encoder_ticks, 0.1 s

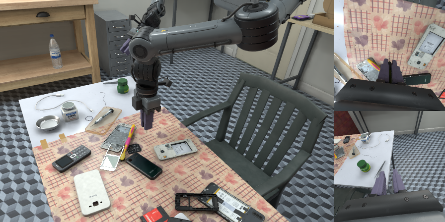R joints 56 78 -107 126 16 -31 -111, 454 -265 120, 77 28 -58, 35 -94 0, 22. L joints 74 35 -93 77 -75 -10 139, 532 236 53, 0 0 -100, -14 99 0, 10. Torso joints 408. Base. Camera 782 882 579, -37 -74 -56, -91 41 5
2690,2930,836,3483,2226,1695,789,22,2886,2441,993,2919,1192,1933,3628,10,408,0,0,2048

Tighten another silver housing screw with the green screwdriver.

2690,2930,836,3483,2225,1696,789,22,2879,2437,991,2911,1200,1930,3621,0,408,0,0,2048
